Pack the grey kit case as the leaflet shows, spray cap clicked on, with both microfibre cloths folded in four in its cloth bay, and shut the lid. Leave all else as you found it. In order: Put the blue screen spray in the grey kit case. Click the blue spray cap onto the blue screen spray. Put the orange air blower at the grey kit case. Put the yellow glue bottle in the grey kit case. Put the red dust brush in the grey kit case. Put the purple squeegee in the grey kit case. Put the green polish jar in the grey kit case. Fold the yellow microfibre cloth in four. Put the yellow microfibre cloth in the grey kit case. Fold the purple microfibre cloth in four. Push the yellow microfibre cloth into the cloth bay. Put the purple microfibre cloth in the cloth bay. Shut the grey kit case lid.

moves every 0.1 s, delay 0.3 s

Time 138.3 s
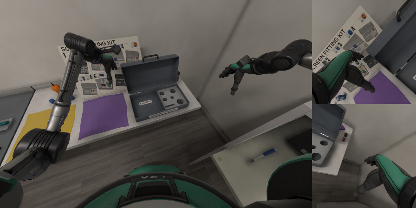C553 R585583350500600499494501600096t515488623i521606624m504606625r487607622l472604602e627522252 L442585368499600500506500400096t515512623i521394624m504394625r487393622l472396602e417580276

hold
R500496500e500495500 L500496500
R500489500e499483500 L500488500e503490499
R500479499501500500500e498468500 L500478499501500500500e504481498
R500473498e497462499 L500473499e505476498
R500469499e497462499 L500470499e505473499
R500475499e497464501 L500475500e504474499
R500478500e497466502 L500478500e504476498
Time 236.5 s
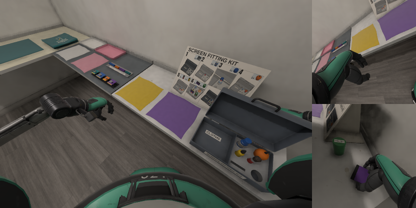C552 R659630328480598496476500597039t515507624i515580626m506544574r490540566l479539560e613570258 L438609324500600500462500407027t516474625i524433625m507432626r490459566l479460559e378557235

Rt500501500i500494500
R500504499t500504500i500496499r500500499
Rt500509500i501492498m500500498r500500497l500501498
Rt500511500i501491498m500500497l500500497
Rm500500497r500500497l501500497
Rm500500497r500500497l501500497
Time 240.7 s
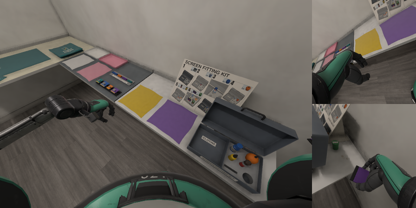C550 R679610296479598502502499600037t515508625i515574625m506545563r490543556l478542551e616570239 L438610328500600500462500407027t516474625i524433625m507432626r490459566l479460559e378559238

R499499501 B505514489
B508522483
B512530477
B515536472
B518542467
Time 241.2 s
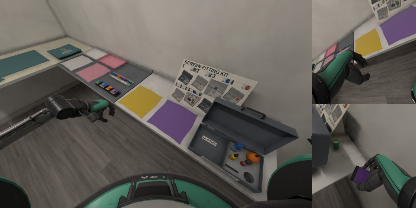C550 R679610296479598502502499600037t515508625i515574625m506545563r490543556l478542551e616570240 L438610328500600500462500407027t516474625i524433625m507432626r490459566l479460559e378559237

B521548462
B524554457
B525559454
B527563451
B529566448
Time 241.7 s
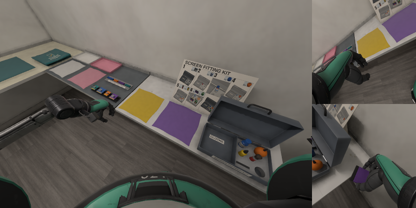C550 R679610297479598502502499600037t515508625i515574625m506545563r490543556l478542551e618570240 L438610328500600500462500407027t516474625i524433625m507432626r490459566l479460559e380559235

B530568446
B531569445
B531570444
B531570445
B530569446
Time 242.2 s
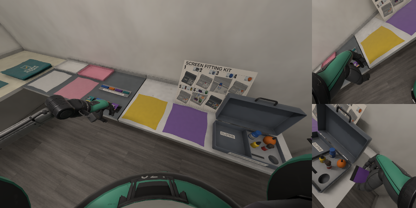C550 R679610297479598502502499600037t515508625i515574625m506545563r490543556l478542551e620570240 L438610328500600500463500407027t516474625i524433625m507432626r490459566l479460559e382559235

B530567447
B528564449
B526560453
B524556456
B522551460
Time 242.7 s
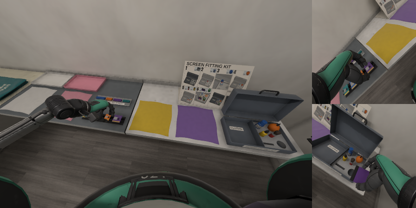C550 R679609297479598502502498600037t515508625i515574625m506545563r490543556l478542551e620570240 L438610328500600500463500407027t516474625i524433625m507432626r490459566l479460559e382559235

B519545464
B516539469
B513532475
Rt502510500 B510525481
B507517487
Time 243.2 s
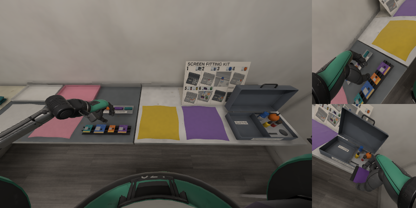C550 R680609296480598502502499600037t515508625i515574625m506545563r490543556l478542551e619570240 L438610328501600500462500407027t516474625i524433625m507432626r490459566l479460559e381559235

B504510492
hold
hold
hold
Rt499510499
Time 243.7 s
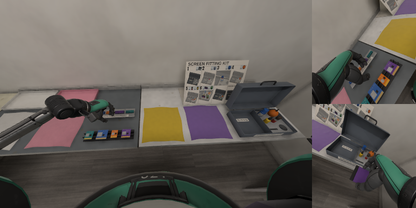C550 R679609296480598502502499600036t517508625i515574625m506545563r490543556l478542551e617570239 L438610328501600500462500407027t516474625i524433625m507432626r490459566l479460559e379559237

hold
hold
hold
hold
R488500507500499500500
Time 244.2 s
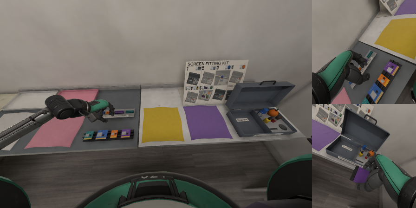C550 R679610296479598502502499600036t516508624i515574625m506545563r490543556l478542551e616570239 L438610328500600500462500407027t516474625i524433625m507432626r490459566l479460559e378559238

R474501515500498500500
R459502524500497500500
R450502530500496500500
R445502533500496500500
R445502534501496500500
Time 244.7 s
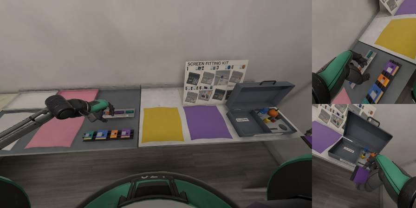C550 R673610300480598501500499600036t516508624i515574625m506545563r490543556l478542551e614574238 L438610328500600500462500407027t516474625i524433625m507432626r490459566l479460559e378559238

R445502534501496501500
R444502534501495501500
R444502534500495501500
R444502534500496500500
R444502534501496500500
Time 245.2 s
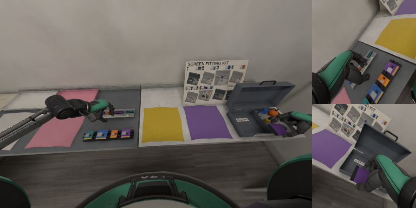C550 R645611317480598500493499600036t516508624i515574625m506545563r490543556l478542551e603585237 L438610328500600500463500407027t516474625i524433625m507432626r490459566l479460559e378559238

R445502533501496500500
R445502533501495501500
R445502533501496501500
R444502534501496500500
R444502534500496500500
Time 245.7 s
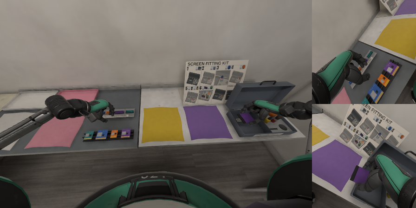C550 R617613333481598498485499599036t516508624i515574625m506545563r490543556l478542551e595591241 L438610328500600500463500407027t516474625i524433625m507432626r490459566l479460559e378559238

R444502533500495500500
R445502533501496500500e483504526
R445502533501496500500e480504527
R445502533501496500500
R445502533501496500500
